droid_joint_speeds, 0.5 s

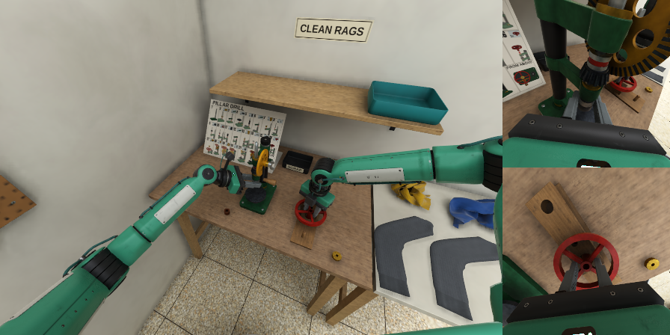R joints 93 46 -122 101 -94 60 108, 562 -276 64, 0 0 -100, -80 -61 0, 32. L joints 43 16 -49 79 87 -49 -52, 668 -73 134, 18 -89 -41, -98 -20 0, 27. Torso joints 678. Head -5 42. Camera 139 -8 695, 74 -6 -67, -9 -100 0

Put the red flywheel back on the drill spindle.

[0.08, 0.04, 0.04, 0.06, 0.05, 0.08, -0.01, 0.80, 0.00, 0.00, 0.00, 0.00, 0.00, 0.00, 0.00, 1.00, 0.000, 0.00, 0.00]
